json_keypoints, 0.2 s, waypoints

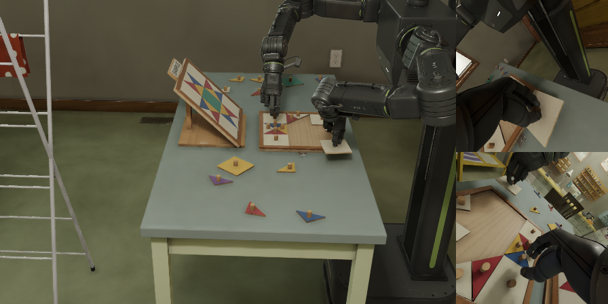R 454 37 56, 0 0 -100, 8 100 0, 24, tips 13 21 105, 20 58 105, 5 58 105, -8 34 55, -18 33 50. L 289 249 61, 0 0 -100, 37 93 0, 7, tips 13 -29 104, 20 -47 105, 5 -49 105, -8 -34 53, -18 -34 48. Base. Camera 540 1665 797, 3 -88 -48, -100 -4 0
{"right": {"points": [454.3, 36.9, 176.1, 452.6, 14.8, 56.1, 456.3, 58.8, 56.1], "thumb": [12.8, 21.1, 104.8], "index": [19.6, 57.9, 105.3], "middle": [4.8, 57.7, 104.9], "ring": [-8.0, 34.0, 55.0], "little": [-18.1, 33.5, 49.6]}, "left": {"points": [289.3, 248.9, 181.4, 294.1, 261.1, 61.3, 284.3, 236.4, 61.4], "thumb": [12.9, -28.6, 104.3], "index": [20.3, -46.8, 105.3], "middle": [5.3, -48.6, 105.0], "ring": [-8.0, -33.6, 53.5], "little": [-17.8, -33.6, 48.1]}, "base": [0.0, 0.0, 0.000]}

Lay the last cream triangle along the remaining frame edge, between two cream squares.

{"right": {"points": [493.3, -27.0, 176.8, 483.3, -46.4, 56.8, 503.4, -7.3, 56.8], "thumb": [12.9, 20.8, 104.9], "index": [19.6, 58.0, 105.3], "middle": [4.8, 58.1, 104.9], "ring": [-8.0, 34.0, 54.6], "little": [-18.0, 33.0, 50.1]}, "left": {"points": [293.2, 226.8, 181.5, 297.8, 237.4, 61.4, 288.2, 215.7, 61.5], "thumb": [13.0, -30.4, 104.3], "index": [19.9, -46.2, 105.3], "middle": [5.2, -47.7, 104.9], "ring": [-8.1, -33.6, 53.4], "little": [-17.7, -33.7, 48.2]}, "base": [-0.1, 0.0, 0.000]}
